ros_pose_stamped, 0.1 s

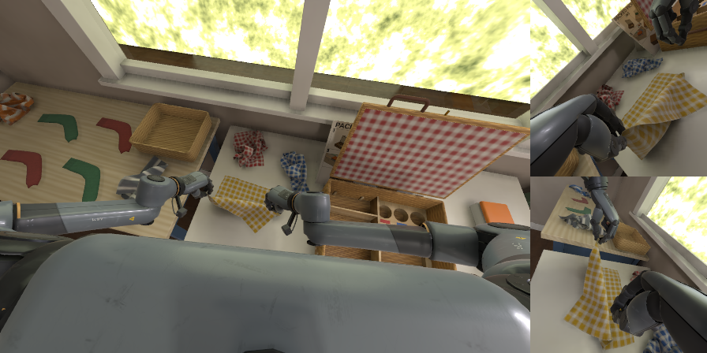R 331 -2 927, -10 9 -99, 70 71 -1, 0, tips 17 48 121, 24 56 124, 6 52 122, -14 43 56. L 369 257 918, 0 0 -100, -84 54 0, 0, tips 18 -42 122, 25 -58 125, 6 -56 124, -14 -42 56. Base. Head 6 63. Camera 113 6 1601, 45 5 -89, 10 -99 0
right_pose: {position: {x: 0.3310, y: -0.0019, z: 0.9265}, orientation: {x: -0.377, y: -0.924, z: -0.022, w: 0.062}}
right_gripper: {position: 0.0000}
right_thumb: {thumb_x: 0.0171, thumb_y: 0.0476, thumb_z: 0.1205}
right_index: {index_x: 0.0243, index_y: 0.0557, index_z: 0.1239}
right_middle: {middle_x: 0.0056, middle_y: 0.0518, middle_z: 0.1222}
right_ring: {ring_x: -0.0135, ring_y: 0.0425, ring_z: 0.0561}
left_pose: {position: {x: 0.3694, y: 0.2572, z: 0.9178}, orientation: {x: 0.479, y: -0.878, z: 0.001, w: 0.003}}
left_gripper: {position: 0.0000}
left_thumb: {thumb_x: 0.0176, thumb_y: -0.0422, thumb_z: 0.1220}
left_index: {index_x: 0.0245, index_y: -0.0583, index_z: 0.1248}
left_middle: {middle_x: 0.0056, middle_y: -0.0558, middle_z: 0.1239}
left_ring: {ring_x: -0.0135, ring_y: -0.0424, ring_z: 0.0563}
base: {forward: 0.0000, left: 0.0000, turn_left: 0.000}
head: {pan: 0.101, tilt: 1.098}

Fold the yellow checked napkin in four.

right_pose: {position: {x: 0.3214, y: -0.0014, z: 0.9223}, orientation: {x: -0.361, y: -0.929, z: -0.020, w: 0.077}}
right_gripper: {position: 0.0001}
right_thumb: {thumb_x: 0.0192, thumb_y: 0.0580, thumb_z: 0.1160}
right_index: {index_x: 0.0236, index_y: 0.0481, index_z: 0.1207}
right_middle: {middle_x: 0.0056, middle_y: 0.0483, middle_z: 0.1206}
right_ring: {ring_x: -0.0134, ring_y: 0.0426, ring_z: 0.0560}
left_pose: {position: {x: 0.3611, y: 0.2575, z: 0.9157}, orientation: {x: 0.478, y: -0.878, z: 0.001, w: 0.003}}
left_thumb: {thumb_x: 0.0187, thumb_y: -0.0551, thumb_z: 0.1165}
left_index: {index_x: 0.0235, index_y: -0.0474, index_z: 0.1208}
left_middle: {middle_x: 0.0056, middle_y: -0.0478, middle_z: 0.1199}
left_ring: {ring_x: -0.0134, ring_y: -0.0422, ring_z: 0.0565}
